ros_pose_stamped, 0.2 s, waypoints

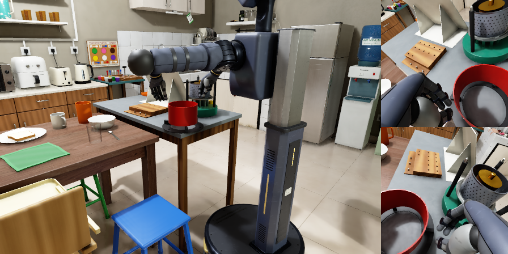R 368 77 969, -5 31 -95, 97 -22 -13, 7, tips 15 36 124, 24 58 126, 6 58 125, -10 40 66, -21 39 60. L 423 284 970, -21 -23 -95, -94 32 13, 3, tips 16 -38 123, 21 -55 125, 4 -57 124, -12 -59 122, -27 -60 109. Base. Camera -717 941 1248, 77 -55 -32, -58 -81 0
right_pose: {position: {x: 0.3683, y: 0.0772, z: 0.9686}, orientation: {x: -0.778, y: -0.607, z: -0.077, w: 0.142}}
right_gripper: {position: 0.0075}
right_thumb: {thumb_x: 0.0148, thumb_y: 0.0355, thumb_z: 0.1241}
right_index: {index_x: 0.0235, index_y: 0.0580, index_z: 0.1256}
right_middle: {middle_x: 0.0063, middle_y: 0.0579, middle_z: 0.1253}
right_ring: {ring_x: -0.0098, ring_y: 0.0405, ring_z: 0.0660}
right_little: {little_x: -0.0213, little_y: 0.0386, little_z: 0.0598}
left_pose: {position: {x: 0.4228, y: 0.2841, z: 0.9699}, orientation: {x: 0.581, y: -0.798, z: 0.032, w: 0.158}}
left_gripper: {position: 0.0029}
left_thumb: {thumb_x: 0.0156, thumb_y: -0.0379, thumb_z: 0.1232}
left_index: {index_x: 0.0208, index_y: -0.0550, index_z: 0.1249}
left_middle: {middle_x: 0.0041, middle_y: -0.0566, middle_z: 0.1242}
left_ring: {ring_x: -0.0122, ring_y: -0.0585, ring_z: 0.1217}
left_little: {little_x: -0.0274, little_y: -0.0603, little_z: 0.1091}
base: {forward: 0.0000, left: 0.0000, turn_left: 0.000}

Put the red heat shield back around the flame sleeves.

right_pose: {position: {x: 0.3594, y: 0.0896, z: 0.9606}, orientation: {x: -0.782, y: -0.599, z: -0.080, w: 0.151}}
right_gripper: {position: 0.0071}
right_thumb: {thumb_x: 0.0155, thumb_y: 0.0355, thumb_z: 0.1247}
right_index: {index_x: 0.0235, index_y: 0.0579, index_z: 0.1256}
right_middle: {middle_x: 0.0063, middle_y: 0.0581, middle_z: 0.1253}
right_ring: {ring_x: -0.0099, ring_y: 0.0402, ring_z: 0.0667}
right_little: {little_x: -0.0212, little_y: 0.0386, little_z: 0.0599}
left_pose: {position: {x: 0.4188, y: 0.2912, z: 0.9607}, orientation: {x: 0.576, y: -0.800, z: 0.033, w: 0.163}}
left_gripper: {position: 0.0046}
left_thumb: {thumb_x: 0.0146, thumb_y: -0.0359, thumb_z: 0.1242}
left_index: {index_x: 0.0209, index_y: -0.0580, index_z: 0.1249}
left_middle: {middle_x: 0.0041, middle_y: -0.0576, middle_z: 0.1252}
left_ring: {ring_x: -0.0123, ring_y: -0.0591, ring_z: 0.1217}
left_little: {little_x: -0.0273, little_y: -0.0602, little_z: 0.1091}
base: {forward: 0.0001, left: 0.0000, turn_left: 0.000}
